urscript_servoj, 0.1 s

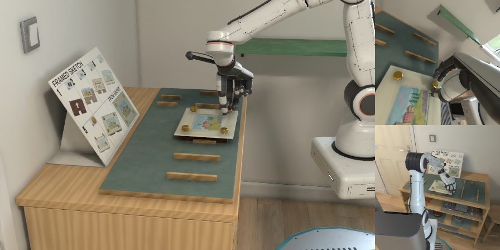R joints 9 9 113 -62 93 98, 466 -198 74, 0 0 -100, -52 -85 0, 32, tips 21 40 177, 33 93 178, 9 94 178, -14 57 94, -30 56 85. Torso joints 380. Base. Camera 709 1332 664, -6 -92 -39, -100 7 -1
servoj([0.1596, 0.1502, 1.9635, -1.0891, 1.6179, 1.7072])
rq_move(195)
set_thumb([0.021, 0.040, 0.177])
set_index([0.033, 0.093, 0.178])
set_middle([0.009, 0.094, 0.178])
set_ring([-0.014, 0.057, 0.094])
set_little([-0.030, 0.056, 0.085])
set_torso([0.380])
set_base([0.000, 0.000, 0.0000])

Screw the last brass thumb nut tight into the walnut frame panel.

servoj([0.1600, 0.1526, 1.9630, -1.0883, 1.6167, 1.7105])
rq_move(197)
set_thumb([0.021, 0.042, 0.176])
set_index([0.033, 0.090, 0.178])
set_middle([0.009, 0.091, 0.178])
